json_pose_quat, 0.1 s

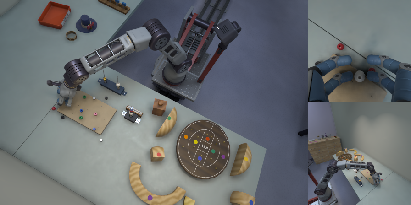R 890 -413 828, 28 -37 -89, -81 -59 -1, 26, tips 18 -21 130, 18 21 131, -18 21 131, -18 -21 131. Base. Camera 1119 85 1781, -41 -8 -91, -45 89 12
{"arm": {"position": [0.890, -0.413, 0.828], "rotation": [0.106, 0.864, -0.443, 0.214], "gripper": 0.026, "thumb": [0.018, -0.021, 0.130], "index": [0.018, 0.021, 0.131], "middle": [-0.018, 0.021, 0.131], "ring": [-0.018, -0.021, 0.131]}, "base": [0.000, 0.000, 0.000]}

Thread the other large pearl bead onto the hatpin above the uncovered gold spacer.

{"arm": {"position": [0.890, -0.413, 0.827], "gripper": 0.017, "thumb": [0.018, -0.017, 0.130], "index": [0.018, 0.017, 0.131], "middle": [-0.018, 0.017, 0.131], "ring": [-0.018, -0.017, 0.131]}}
